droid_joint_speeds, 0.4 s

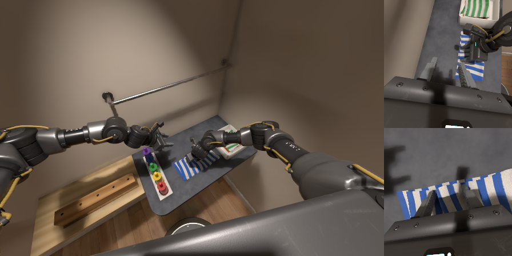R joints 58 21 -99 84 -41 -40 113, 535 -95 17, 38 16 -91, 39 -92 0, 63. L joints 76 28 -99 104 -34 -24 77, 551 27 206, 35 -55 -75, -92 -35 -18, 49. Torso joints 880. Base. Head -11 49. Camera 126 -16 773, 65 -13 -75, -20 -98 0

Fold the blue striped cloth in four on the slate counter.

[-0.01, -0.01, 0.00, 0.02, 0.01, -0.03, 0.01, 0.24, 0.00, 0.00, 0.00, 0.00, 0.00, 0.00, 0.00, 0.55, 0.000, 0.000, 0.000, 0.000, 0.00, 0.00]
